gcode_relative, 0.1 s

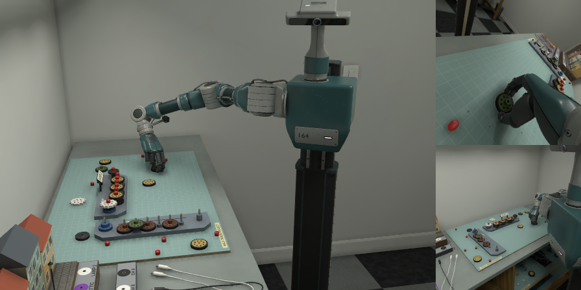R -48 -637 23, 0 0 -100, 64 77 0, 45, tips 15 15 124, 24 75 125, 6 75 125, -10 40 61, -21 41 55. Base. Camera 1489 214 702, -89 -34 -32, -35 94 -1

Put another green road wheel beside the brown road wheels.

G91 G1 X3.5 Y2.1 Z10.8 A0.0 B0.0 C-0.3 S29.7
